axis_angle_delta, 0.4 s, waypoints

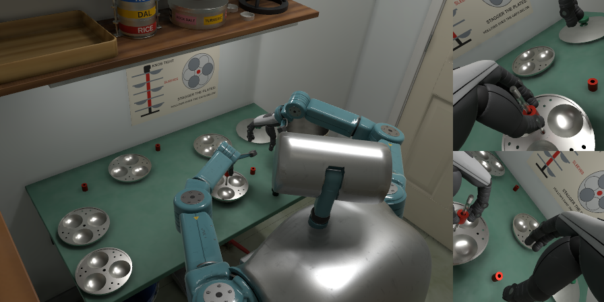R 601 -335 182, 0 0 -100, 97 26 0, 70, tips 15 5 124, 21 89 126, 4 89 125. L 614 -206 104, -2 -33 -94, -98 18 -5, 14, tips 16 -32 125, 21 -60 125, 4 -62 126. Base. Camera -206 500 1042, 60 -51 -62, -61 -79 6

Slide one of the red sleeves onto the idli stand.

right thumb: 0.0 0.0 0.0; index: 0.0 0.0 0.0; middle: 0.0 0.0 0.0
left position: 0.0 0.0 -4.2; rotation: 0.44 -0.86 0.28 0.1; gripper: 1.2; thumb: 0.0 -0.2 0.0; index: 0.0 0.0 0.0; middle: 0.0 0.1 -0.1
